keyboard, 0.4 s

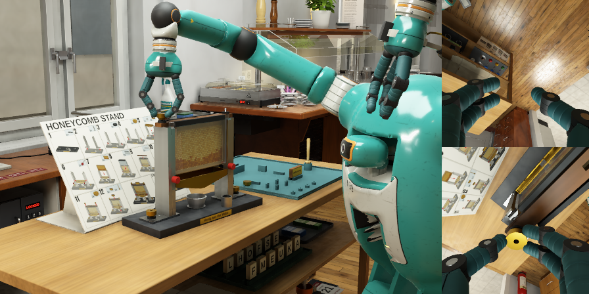R -147 186 1405, -5 99 -13, 100 5 2, 18, tips 0 -18 145, 12 17 146, -12 17 146. L 266 115 930, -27 96 -2, -3 -3 -100, 38, tips 0 28 146, 12 -27 146, -12 -27 147. Base. Camera 480, 0 19 98, 100 0 0

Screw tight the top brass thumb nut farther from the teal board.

R> d1 f1 w1 k3 e49 l7 x15
